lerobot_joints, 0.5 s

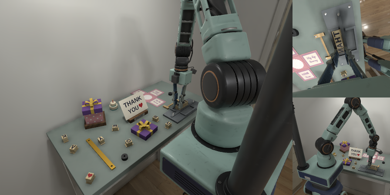R joints 33 38 -8 116 13 32 -140, 348 -250 864, -5 9 -99, -100 1 5, 23. Torso joints 402. Base. Camera -98 383 1358, 63 -58 -51, -69 -73 -3
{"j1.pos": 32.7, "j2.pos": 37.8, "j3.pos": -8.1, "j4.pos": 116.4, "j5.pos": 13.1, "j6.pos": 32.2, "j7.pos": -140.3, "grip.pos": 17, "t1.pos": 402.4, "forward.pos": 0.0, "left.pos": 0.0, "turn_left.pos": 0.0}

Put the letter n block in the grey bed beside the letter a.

{"j1.pos": 35.4, "j2.pos": 37.3, "j3.pos": -6.0, "j4.pos": 118.1, "j5.pos": 14.7, "j6.pos": 29.3, "j7.pos": -143.1, "grip.pos": 0, "t1.pos": 402.1, "forward.pos": 0.0, "left.pos": 0.0, "turn_left.pos": 0.0}
